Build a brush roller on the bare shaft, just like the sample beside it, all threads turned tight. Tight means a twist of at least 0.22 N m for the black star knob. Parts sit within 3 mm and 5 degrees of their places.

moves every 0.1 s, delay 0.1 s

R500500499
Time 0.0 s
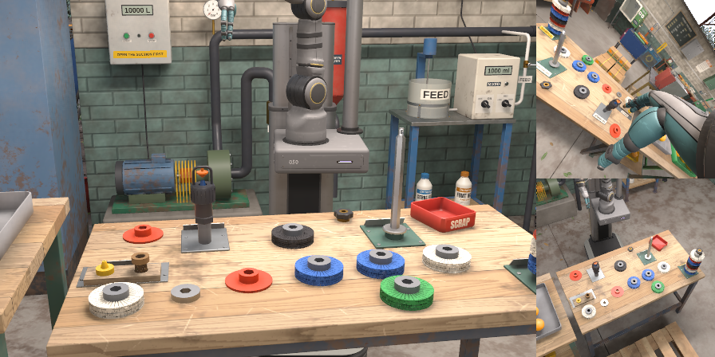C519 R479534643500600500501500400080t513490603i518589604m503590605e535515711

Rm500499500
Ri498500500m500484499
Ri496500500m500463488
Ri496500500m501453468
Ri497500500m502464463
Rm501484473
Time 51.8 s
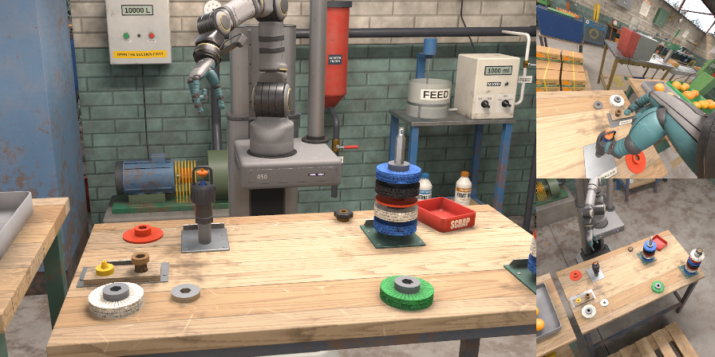C519 R467571574529592474434500425036t513506605i512573605m505536562e505515676

R455551501501516501500
R461557501501516502500
R463559501501515502500
R465560501502515502500
R465560501502515501500
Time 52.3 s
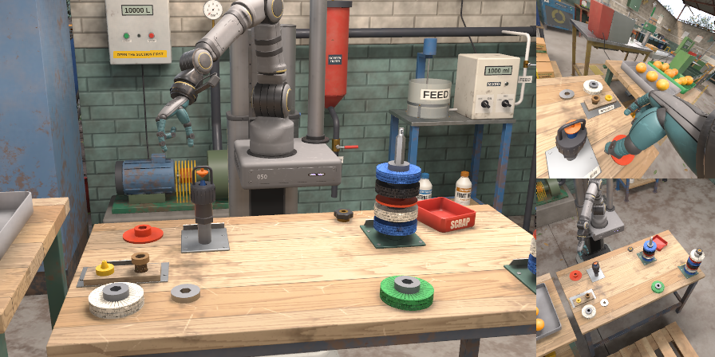C519 R449595575521593470418500443036t513506605i512573605m505536562e500517662

R466561501501515501500
R466561502501515501500
R466560502501515501500
R467558501501514501500
R472549500501512501500
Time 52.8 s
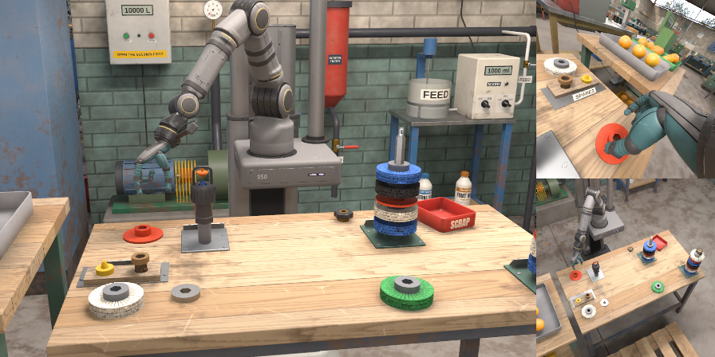C519 R434622575513594469407500462036t513506605i512573605m505536562e489525645

R479538501501509501500
R488521501
R495509500500503500500
hold
hold
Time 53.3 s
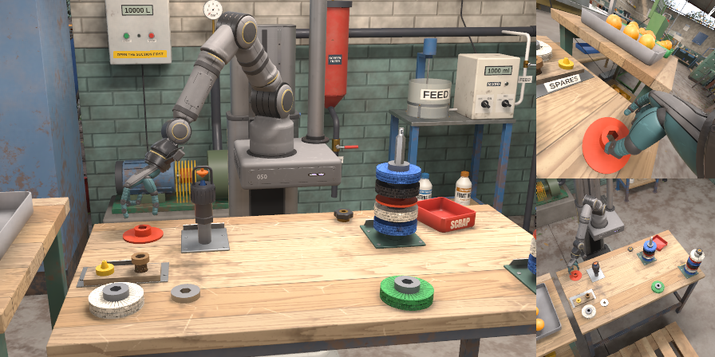C519 R428632576510594468404501471036t513506605i512573605m505536562e484530639

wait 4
R501499500
hold
hold
hold
R500510500
R500519500t500502500i500498500
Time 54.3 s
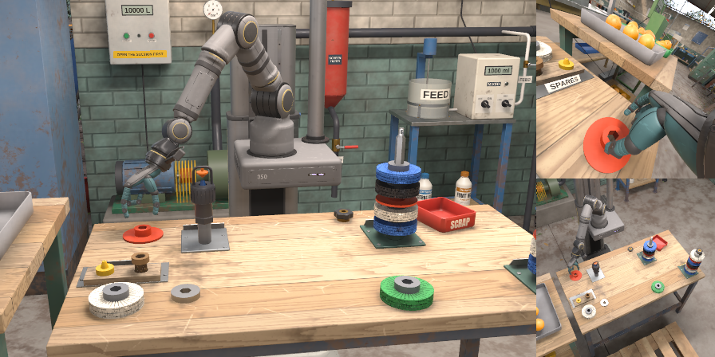C519 R429632576510594468404500471036t513506605i512573605m505536562e484530638

R500527500t500504500i500495500
R500527500e486514491
R500519500t500504500i500495500
Rt500504500i500495500
Ri500495500
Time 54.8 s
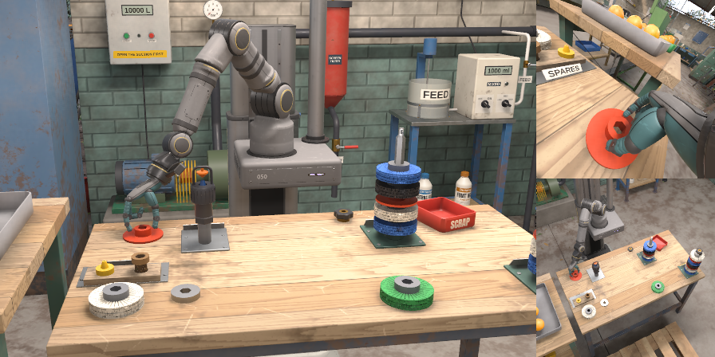C519 R429641576510594468404501471029t513510605i512567605m505536562e479535636

Rt500504500i500495500
Rt500504500i500495500
Rt500504500i500494500
Ri501496499
R500497500t500510499i501490498m500500498
R501487500t501516497i502485496m500500497
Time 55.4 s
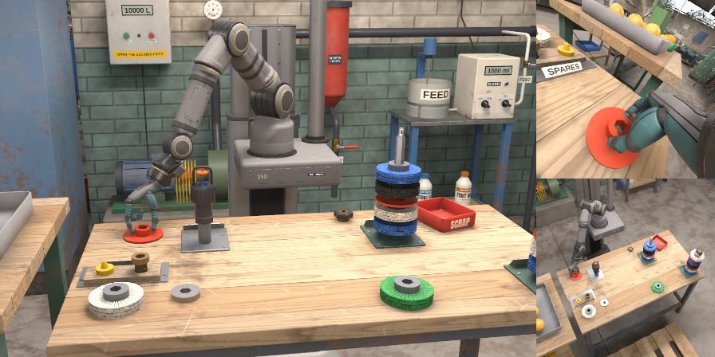C519 R429642576510594468404501471023t513513605i513562605m505536562e479535636

R502474500500499501500t501517496i502485496
R505457499500497501500t501518496i502483496m500500497
R509444499500494500500
R514435499500491500500m500500497
R518433499500489500500t502517497
